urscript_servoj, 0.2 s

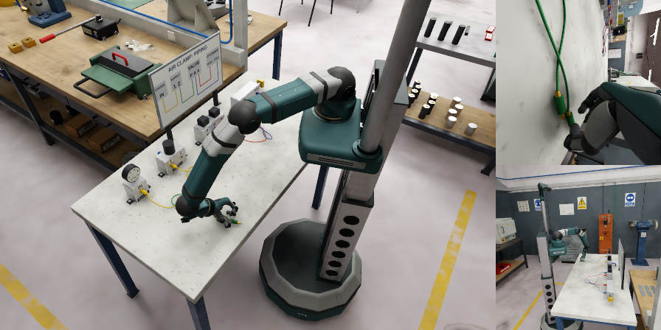R joints -43 84 64 83 124, 339 289 17, -64 9 -77, -9 -100 -3, 13, tips 17 27 106, 17 66 107, 7 43 72. Torso joints 840. Base. Camera 106 1005 1105, 17 -67 -72, -97 -24 0
servoj([-0.7536, 1.4675, 1.1133, 1.4482, 2.1646])
rq_move(221)
set_thumb([0.017, 0.027, 0.106])
set_index([0.017, 0.066, 0.107])
set_middle([0.007, 0.043, 0.072])
set_torso([0.840])
set_base([0.000, 0.000, 0.0000])

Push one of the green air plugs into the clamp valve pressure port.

servoj([-0.7427, 1.4163, 1.1500, 1.4614, 2.1577])
rq_move(220)
set_index([0.017, 0.067, 0.107])
set_middle([0.007, 0.043, 0.073])
